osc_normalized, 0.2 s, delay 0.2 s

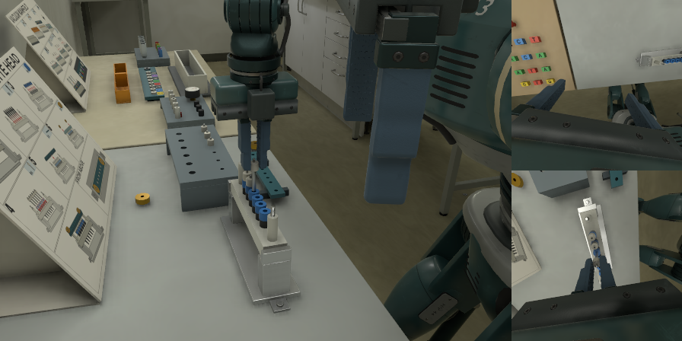R 372 19 161, 0 0 -100, -94 -34 0, 13. L 273 351 341, 0 0 -100, 0 -100 0, 110. Base. Camera 325 633 458, 7 -89 -46, -100 -7 0

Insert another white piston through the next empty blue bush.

[0.001, 0.000, -0.070, 0.000, 0.000, 0.000, 1.00, 0.000, 0.000, 0.000, 0.000, 0.000, 0.000, -1.00, 0.000, 0.000, 0.000]
